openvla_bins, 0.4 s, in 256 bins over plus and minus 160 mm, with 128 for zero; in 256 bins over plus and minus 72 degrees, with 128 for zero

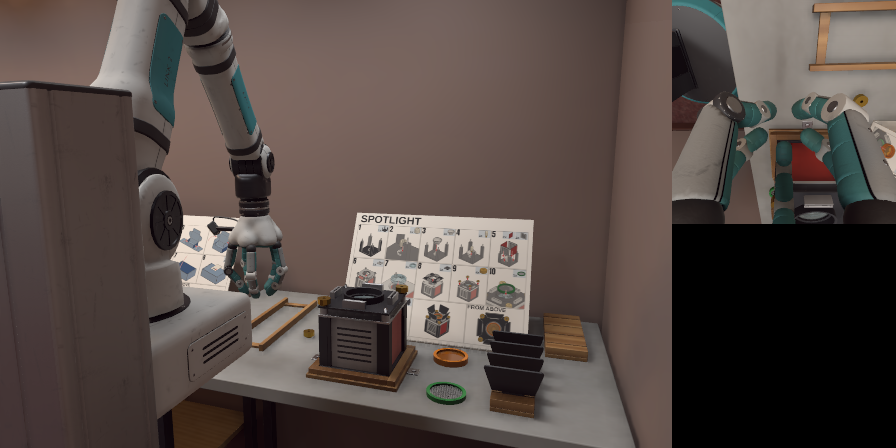R -157 128 1053, 2 99 16, 97 -6 25, 35, tips 0 -26 147, 25 -8 147, 15 21 146, -15 21 147, -24 -8 147. Base. Camera 1262, -1 -99 -17

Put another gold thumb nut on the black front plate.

86 155 180 127 59 116 57 128 128 128 128 128 128 128 128 128 128 128 128 128 128 128 128 128 128
